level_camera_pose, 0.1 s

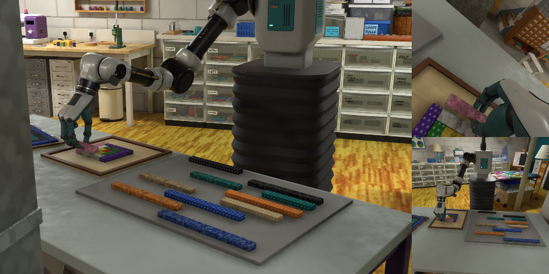R -357 419 1438, 9 99 10, -65 13 -74, 18, tips 15 30 124, 24 63 126, 7 64 125, -10 42 58, -22 41 52. Base. Camera 1316, 0 27 96, 100 0 0
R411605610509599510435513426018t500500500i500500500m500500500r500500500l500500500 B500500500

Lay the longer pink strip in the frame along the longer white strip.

R411605608509599510435513426003t501508498i500497499m500498499r500499501
